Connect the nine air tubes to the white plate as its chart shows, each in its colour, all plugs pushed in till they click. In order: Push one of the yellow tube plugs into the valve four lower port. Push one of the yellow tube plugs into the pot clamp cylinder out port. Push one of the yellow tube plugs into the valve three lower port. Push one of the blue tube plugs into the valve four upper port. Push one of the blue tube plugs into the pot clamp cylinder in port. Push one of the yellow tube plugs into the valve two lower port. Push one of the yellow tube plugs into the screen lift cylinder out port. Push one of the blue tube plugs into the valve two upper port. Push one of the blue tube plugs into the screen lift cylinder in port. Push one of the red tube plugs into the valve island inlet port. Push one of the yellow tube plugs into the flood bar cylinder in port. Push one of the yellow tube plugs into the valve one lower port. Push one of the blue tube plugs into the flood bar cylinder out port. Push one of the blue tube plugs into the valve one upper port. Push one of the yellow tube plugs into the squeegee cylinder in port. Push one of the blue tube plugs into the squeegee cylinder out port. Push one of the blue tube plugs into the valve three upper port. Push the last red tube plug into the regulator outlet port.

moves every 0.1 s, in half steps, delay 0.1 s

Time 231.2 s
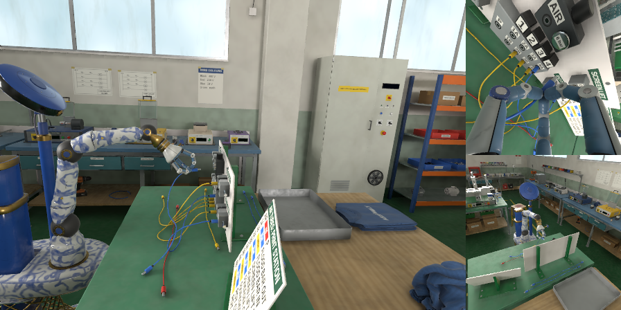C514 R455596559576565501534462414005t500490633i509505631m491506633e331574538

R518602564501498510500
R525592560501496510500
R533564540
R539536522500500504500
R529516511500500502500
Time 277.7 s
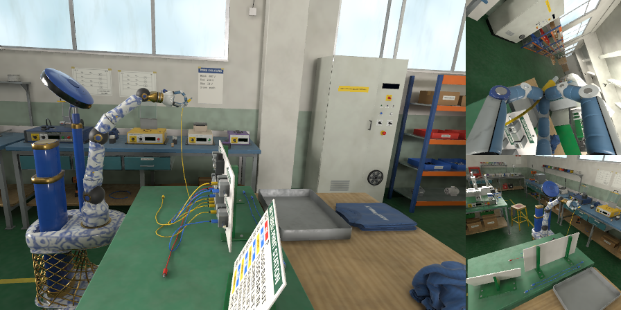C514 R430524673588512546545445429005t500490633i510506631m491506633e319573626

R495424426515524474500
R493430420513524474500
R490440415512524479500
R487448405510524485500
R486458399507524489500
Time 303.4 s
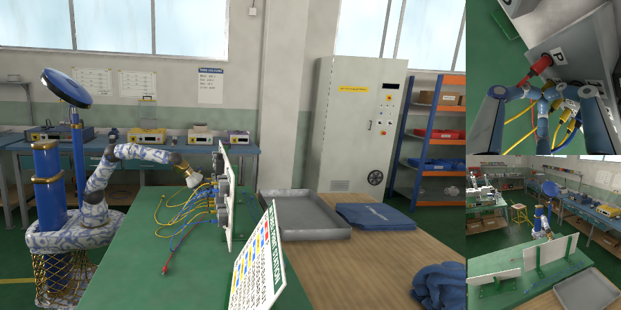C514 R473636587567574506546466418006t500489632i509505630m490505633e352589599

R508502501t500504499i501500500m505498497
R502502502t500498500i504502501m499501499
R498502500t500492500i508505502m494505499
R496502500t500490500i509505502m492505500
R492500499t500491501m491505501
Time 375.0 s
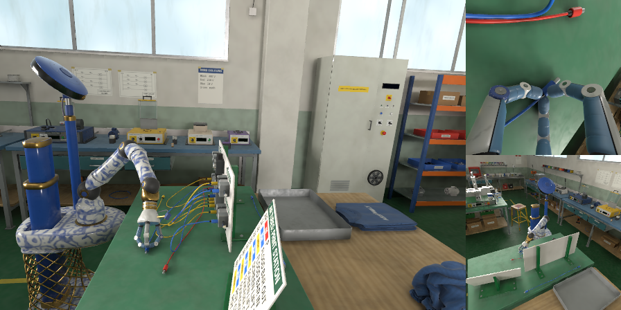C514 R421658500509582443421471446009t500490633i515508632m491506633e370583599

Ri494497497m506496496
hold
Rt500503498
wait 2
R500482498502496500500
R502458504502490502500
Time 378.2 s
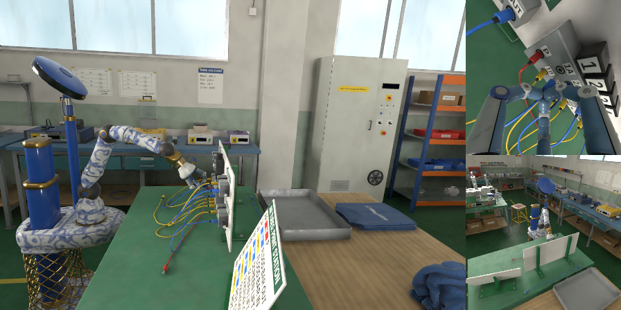C514 R465624586569572504540466415004t500490632i509505630m492506633e343565605

hold
R511494505497496508500
R521492508498494516500
R523500503497496512500
R518506498
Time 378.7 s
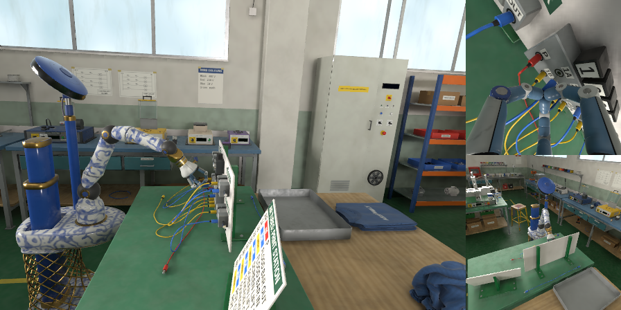C514 R466623587565576505544467417004t500491633i509505630m492507633e347567605

R514504498500500500500
R514502500
R508498501
hold
Rt500503498m504496497
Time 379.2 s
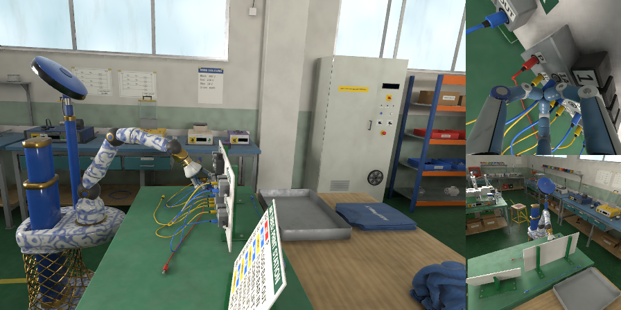C514 R470624587563577505545468417004t500491633i509505630m492507633e352569605

Ri499500500m505495497
hold
hold
R512502503
R521502504
R523504503
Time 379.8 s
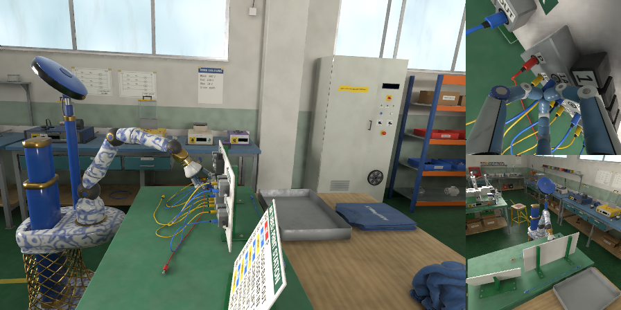C514 R470624587564577505545468417003t500490633i508505630m492506634e352570605

R523502503
R523504503
hold
R514504502
hold
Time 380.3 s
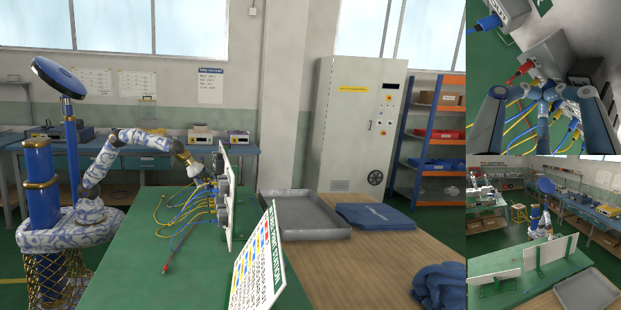C514 R473624587563577505546468417004t500489633i507505630m491505633e355571605

hold
R506502503t500504498i502500501m505498497
R500502502t500498499i505503502m499501498
R496502500t500492500i509505503m493504499
R494500501t500489501i510505503m491505499
R492500499t500492501i508504502m491505501
R492500499i506503501
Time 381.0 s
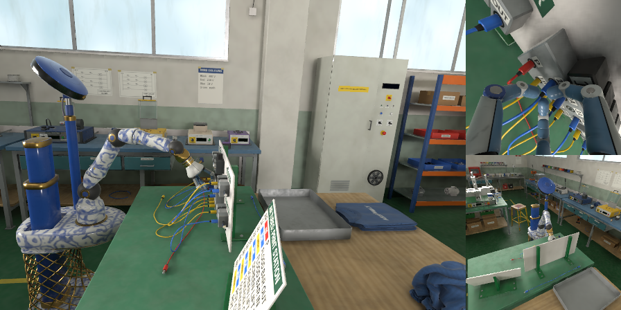C514 R472624587564577505545468417017t500483633i514508632m487508632e353570606

Ri502501500
Rm497501500
Rm498501500
hold
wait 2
R476494503498494504500
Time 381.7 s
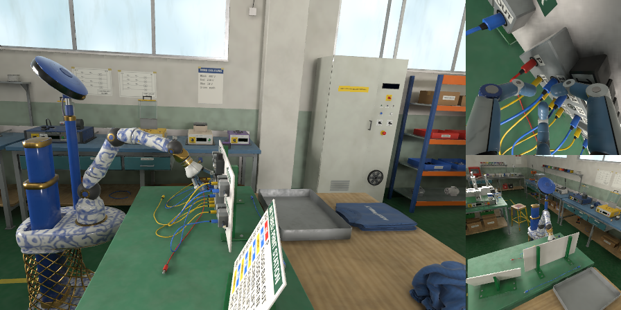C514 R471624587564577505545467417027t500479633i519511632m481511632e352570606

R449492508497484506500
R420500519493468511500m501500500
R403512529492454517500
R393516535492446517500
R392518537496444515500
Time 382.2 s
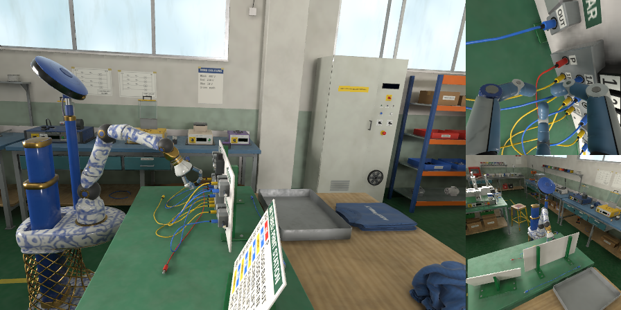C514 R453625592554583515568468434027t500479633i519511632m481511632e342565604

R392524541498442514500
R398530542499442512500
R409538545501446508500
R417546546503448506500
R427552549505450505500
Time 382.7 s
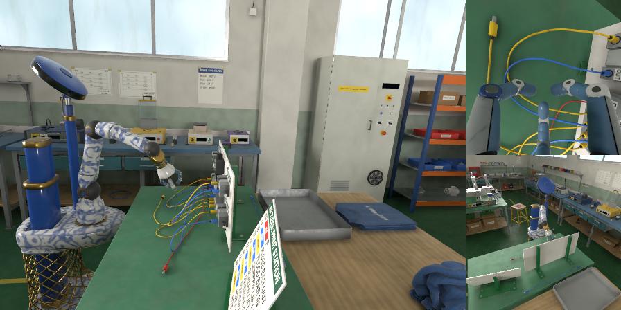C514 R426633603535586536593473476027t500479633i519511632m482511632e328561602

R433556550508454503500
R439558549508456501500
R443558547508458499500
R454548540508466499500
R465534530508476499500
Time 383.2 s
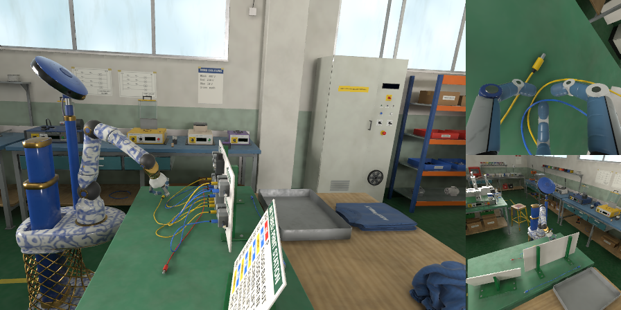C514 R408648617517584552595473513027t500479633i519511632m482511632e326560603

R478522519504484500500
R487512510502492500500
R495504505
hold
hold
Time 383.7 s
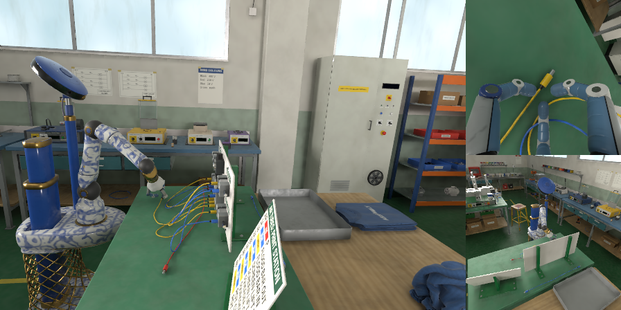C514 R404652620513582556593471521027t500479633i519511632m482511632e327560603

hold
R506514513500494500500
R509530525500490500500
R507534521500492500500t500502498i497498498m503498498
R501526510500496500500t500501500i499499500m501499500
R500514504t500502499i498499499m502498499
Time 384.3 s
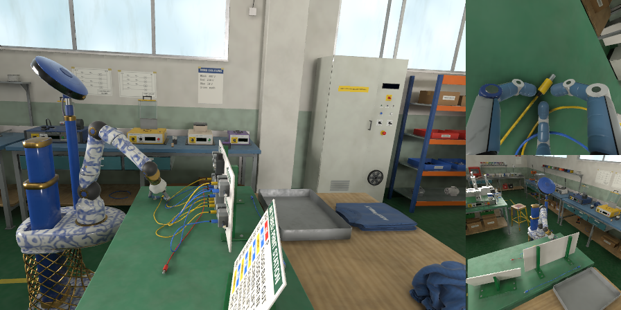C514 R405656624509582556592472526026t500479633i518510632m482511632e331561603

Rt500502500i497499499m502498499
Rt500499501i500500501m499500501
Rt500498502
Rt500501502i499500502m500499502
Rt500504501i496498500m503498501
R502508502t500505501
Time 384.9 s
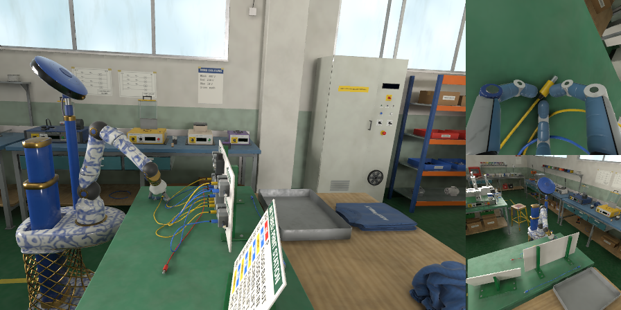C514 R405657624509582556592473526022t500481632i517509633m484509632e332562603

Rt500505500i495497499m504497500
Rt500504500i500499500m504497500
Rt500504500m504497500
Rt500499500m504497500
Rt500499500m500499500
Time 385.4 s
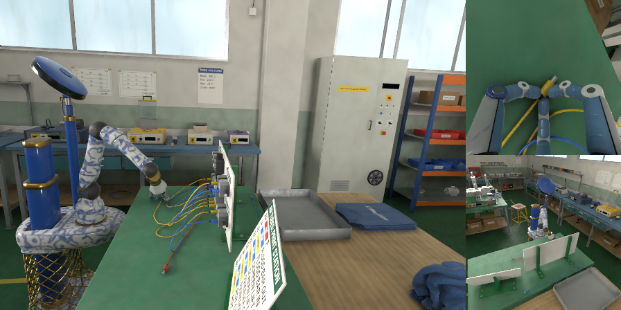C514 R405658624509582556592472526012t500487632i514508632m489507633e332562603

Rt500502498i496498498m503498497
Rt500504498i495497497m504497496
Rm504497497
hold
Ri496498499
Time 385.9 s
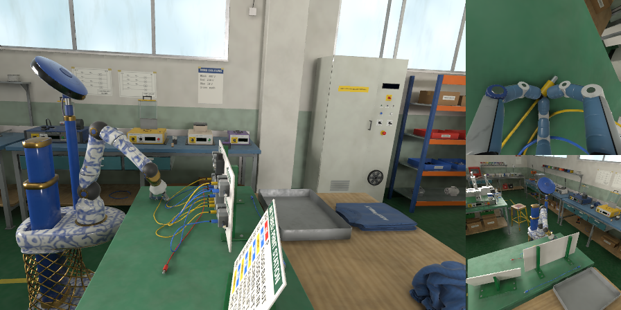C514 R405658624509582556592472526010t500487632i513507630m491506632e332562603

hold
hold
R506484503500504500500
R517462504496512500500
R535438510490530501500t500503499
R554420516488548503500t500501500i501501501m501499499
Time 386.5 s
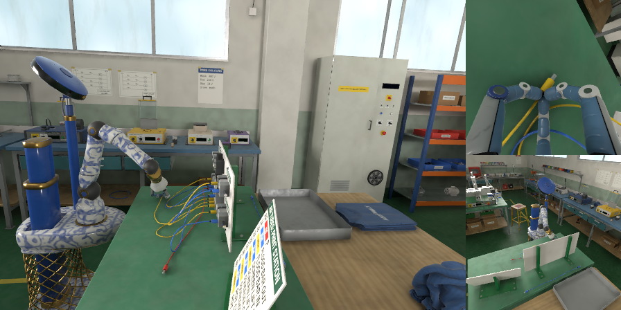C514 R408652625512583554594473521005t500489631i509505630m492505631e330561603

R563414521488558501500
R567414520490562499500t500501500m502498499
R567412520494564497500i500500501
R569412520497564492500
R567414522499562490500t500502499i499499500m503498498
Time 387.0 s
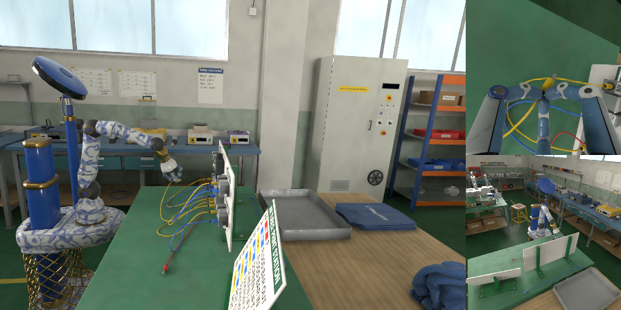C514 R425630630535588533592474471006t500489632i510506631m492506632e323560606

R567414522503562488500m503497498
R567416522504560483500i498499499
R567416520506560481500
R571422520510558479500t500503499
R573432520511552477500
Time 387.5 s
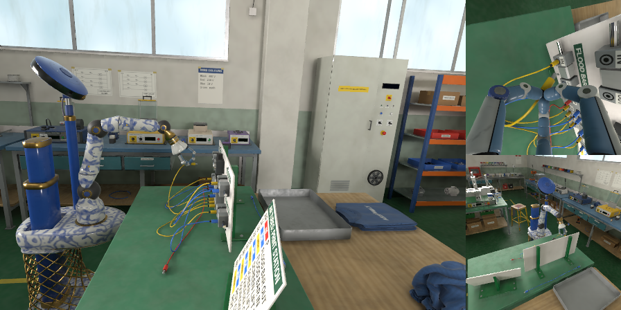C514 R444607635557581509559467427004t500490632i508505630m492505632e328561609

R564458515508536481500
R552484510505520489500
R535498504503510494500
R520502502502506496500i500500501m503497498
Rt500502499
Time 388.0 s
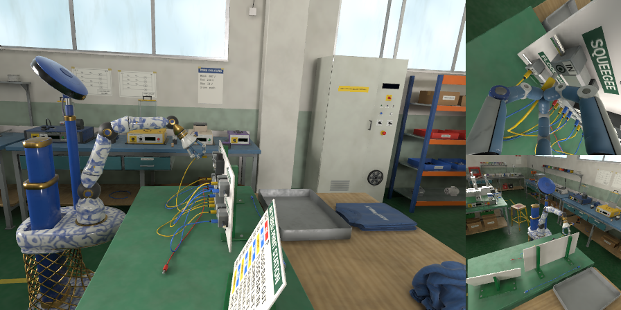C514 R458599638567574499536466413003t500490632i508505630m492506633e338564614

R504500500
R502500500500500498500
R500500500
hold
hold
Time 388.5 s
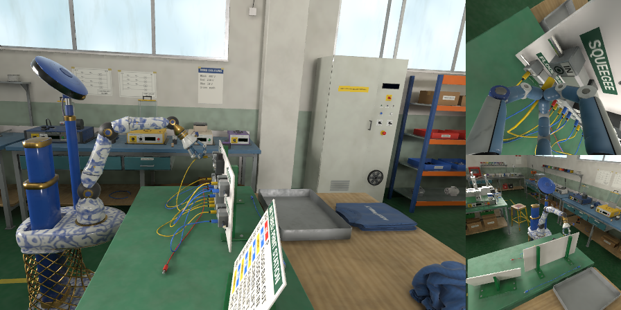C514 R458599638568573498535466413003t500490632i508505631m493506633e339564615

hold
R506498501500504502500
R512498503500508502500
R516504500498508502500
R514506498
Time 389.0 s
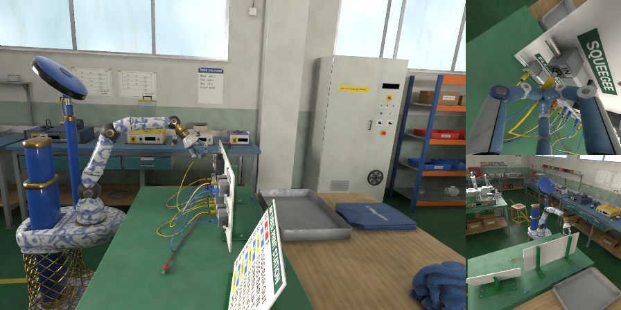C514 R460599638567574496532466411003t500490632i508505631m493506633e341565616

R512502499
R510500501
R508500501
hold
hold
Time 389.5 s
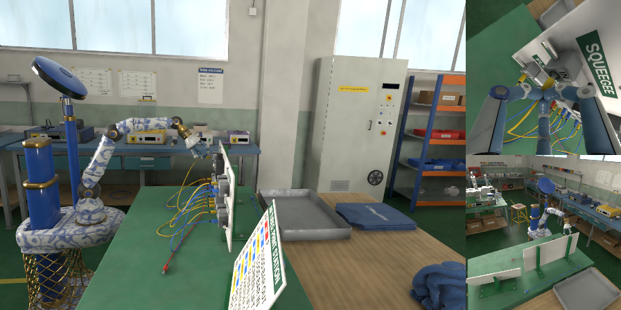C514 R463600638567574495531466411003t500490632i508505630m492506633e344566617

R512500503t500503498i499499500m504496497
R521500504
R525502503
R524502501
R524504501
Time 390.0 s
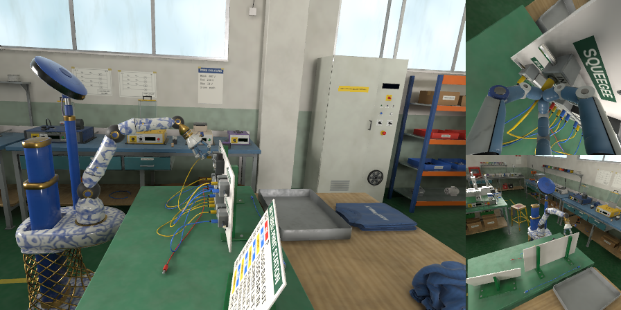C514 R465599639567574495531466411003t500490632i506504630m491505633e347568618

R518506500
hold
hold
R514506500
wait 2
R504504500t500502500i503501501m505497497
R496502496t500497501i507504502m500500498
R492502497t500491501i511506503m494504499
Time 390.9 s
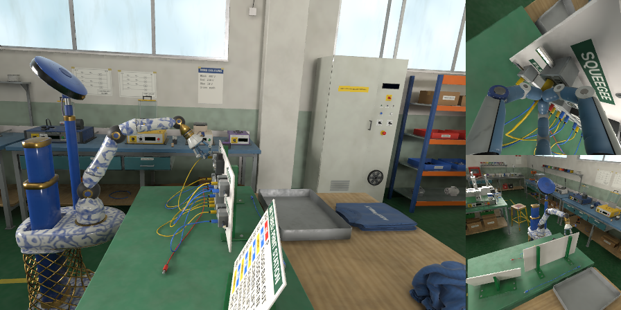C514 R466599639567574495531466411003t500490631i506504630m490506633e348568618

R490502497500500500500t500490501i510506503m491505500
R492500499i509505503
R494498499i504502501
R496500500m498501500
R498500500
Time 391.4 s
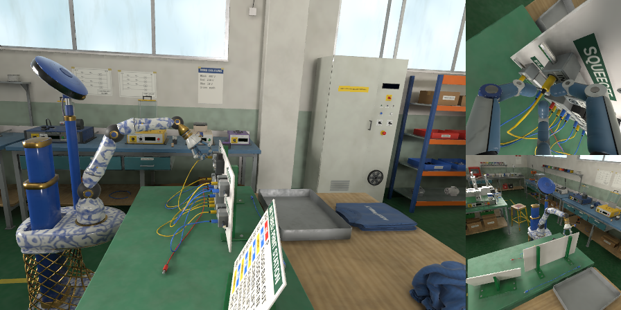C514 R464599638567574495531466411024t500480633i518510633m483510633e345567617

hold
hold
R473496497491488505500
R445494492477472509500
R422500489463454514500
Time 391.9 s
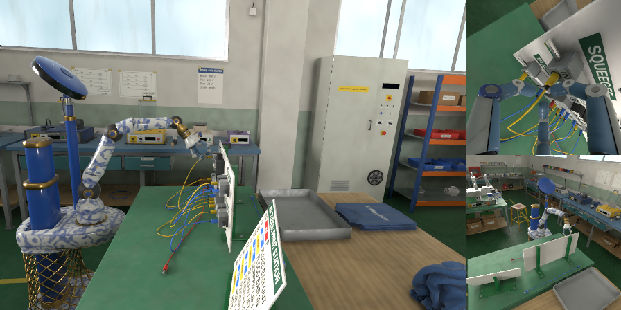C514 R460599638566575495538462415026t500479633i518510633m482511633e343566617

R414514490452438522500
R408520491449430526500
R406520489451428526500
R408520489453424526500
R406520489455422525500
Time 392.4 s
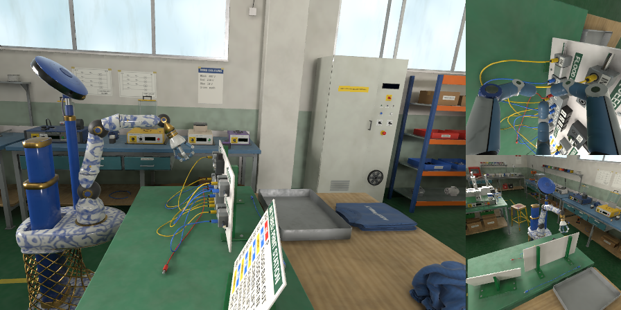C514 R439602635555583497577447464026t500479633i518510633m482511633e328561611

R408522489459422525500
R406526489461420525500
R408530489463418526500
R408532491467416526500
R408538489471414526500
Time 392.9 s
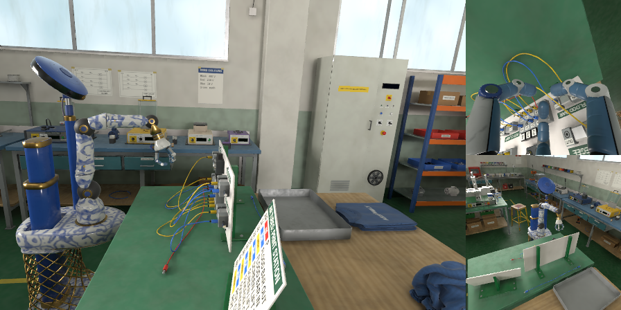C514 R411610632537593498579469553026t500479633i518510633m482511633e313559606

R408540489473416523500
R408544489474414523500
R410544490479414525500
R410546488483412524500
R408546489487410524500
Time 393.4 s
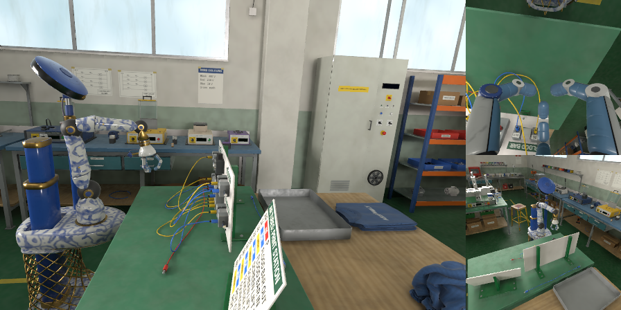C514 R386622629520598499519497598026t500479633i518510633m482511633e299560600

R408546489491412523500
R410546490493412523500
R422540491494424519500
R439532493498440514500
R465516496499466510500
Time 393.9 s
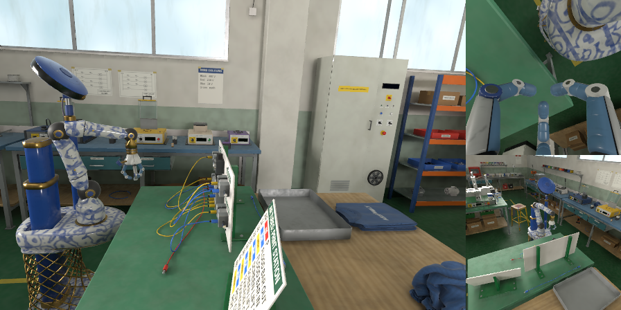C514 R365632626504600500451502587026t500479633i518510633m482511633e290563590

R490504499
R500500502500498502500
hold
hold
R500492500e505492493
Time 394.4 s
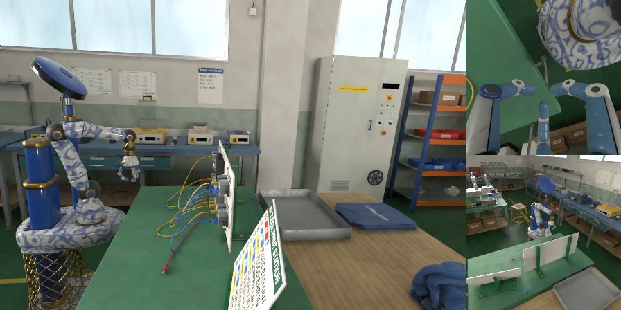C514 R361634626500600500438500578026t500479633i518510633m482511633e289564588

R500478500e505478493
R500462498e502464498
R500450500e500458502
R500448500e500456502
R500452500e502456500
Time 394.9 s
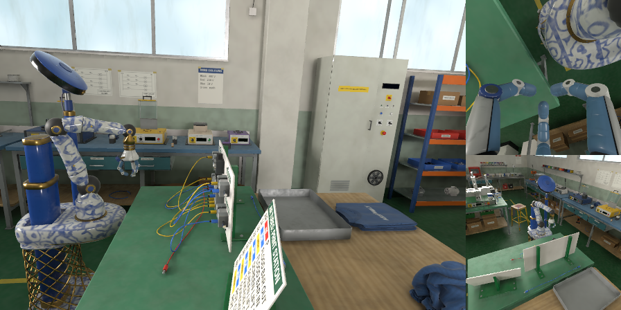C514 R361625626500600500438500578026t500479633i518510633m482511633e289558587

R500454500e502456500
R500456500e502456502
R500458500e500456502
R500458498e500456500
R500462498e502456500
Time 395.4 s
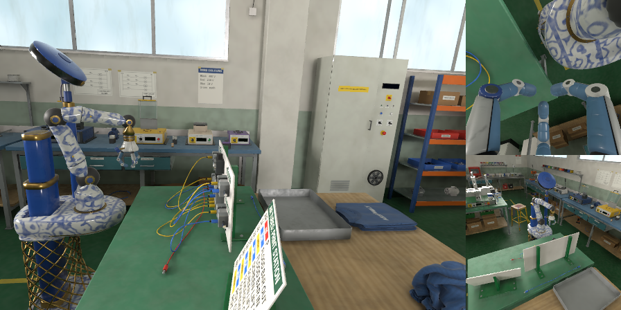C514 R361613626500600500438500578026t500479633i518510633m482511633e289546587

R500472500e502460502
hold
hold
hold
hold
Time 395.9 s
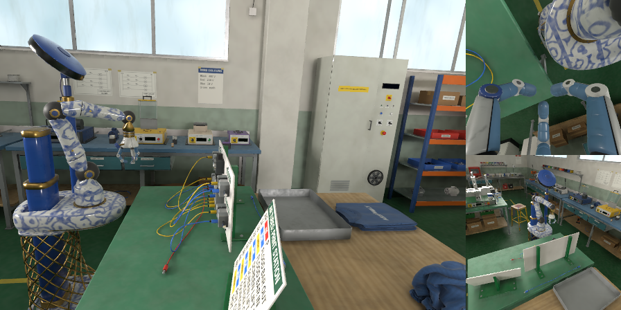C514 R361609626500600500438500578026t500479633i518510633m482511633e289538587

hold
B500501500
B499506500
B498514499
B497521499
B496527499
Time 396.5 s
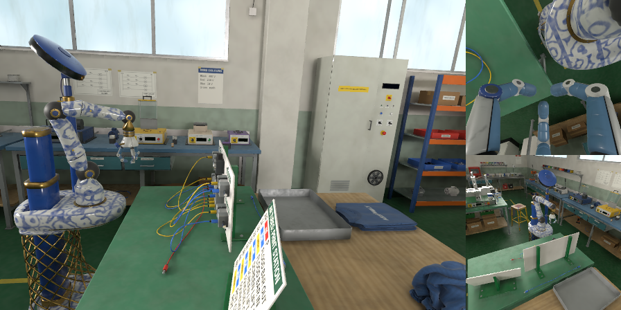C514 R359609630500600500438500578026t500479633i518510633m482511633e288539590

B495533499
B495538499
B495542498
B494545498
B493547498
